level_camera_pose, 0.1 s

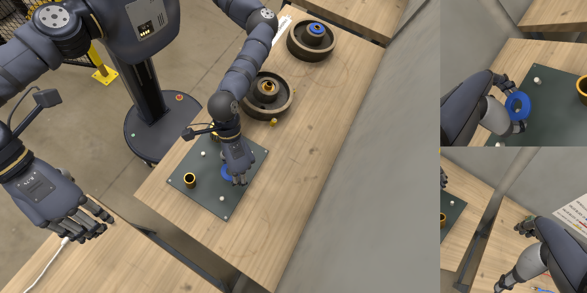R -233 470 81, 0 100 0, 74 0 -67, 96, tips 15 -12 123, 21 106 124, 4 106 125, -13 107 122, -28 104 102. L 67 665 206, 1 100 0, -46 0 89, 51, tips 15 -13 124, 24 -79 125, 6 -79 125, -9 -40 60, -21 -39 54. Camera 1581, 5 92 39, 100 -5 0
R442617270500600500574500433096t500500500i500500500m500500500r500500500l500500500 L517666301501600500454500589051t500500500i500500500m500500500r500500500l500500500

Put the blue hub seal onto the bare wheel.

L522662313499600502454497589036t501478497i499513498m500511497r500499498l500500499
